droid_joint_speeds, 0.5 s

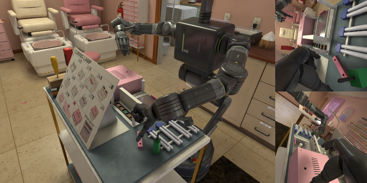R joints 26 79 -6 121 124 -55 -38, 391 -239 203, 18 38 -91, 38 82 42, 96, tips 15 -12 123, 21 106 124, 4 106 125, -13 107 122, -28 104 102. L joints 89 27 -80 34 127 -86 -131, 646 201 87, 40 -29 -87, 58 81 0, 65, tips 15 9 124, 16 -99 126, 6 -43 74, -10 -41 66, -22 -39 60. Torso joints 241. Base. Camera 979 609 577, -53 -66 -53, -79 62 2

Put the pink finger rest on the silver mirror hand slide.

[0.01, 0.00, 0.00, 0.00, 0.00, 0.00, 0.00, 0.00, 0.000, 0.000, 0.000, 0.000, 0.000, 0.000, 0.000, 0.000, 0.000, 0.000, 0.000, 0.000, 0.000, 0.000, 0.000, -0.14, 0.07, -0.08, 0.11, 0.07, 0.16, -0.10, 0.32, 0.000, 0.000, 0.000, 0.000, 0.000, 0.000, 0.000, 0.000, 0.000, 0.000, 0.000, 0.000, 0.000, 0.000, 0.000, -0.002, 0.000, 0.000, 0.000]
